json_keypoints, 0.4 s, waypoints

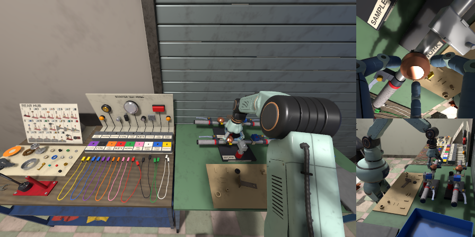R 554 -137 150, 0 0 -100, -100 -10 0, 55, tips 0 -35 136, 31 17 137, -31 18 137. Base. Camera 58 207 740, 77 -2 -64, -3 -100 0
{"arm": {"points": [553.9, -136.2, 270.3, 590.8, -133.0, 150.2, 516.2, -140.3, 150.5], "thumb": [0.0, -34.8, 136.3], "index": [31.4, 17.3, 136.8], "middle": [-30.7, 18.5, 137.1]}, "base": [0.0, 0.0, 0.000]}

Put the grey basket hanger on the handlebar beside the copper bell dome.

{"arm": {"points": [553.9, -136.1, 299.5, 591.0, -132.9, 179.4, 516.0, -140.2, 179.7], "thumb": [0.0, -35.9, 137.0], "index": [31.2, 17.3, 136.6], "middle": [-30.6, 18.3, 137.2]}, "base": [0.0, -0.1, 0.000]}
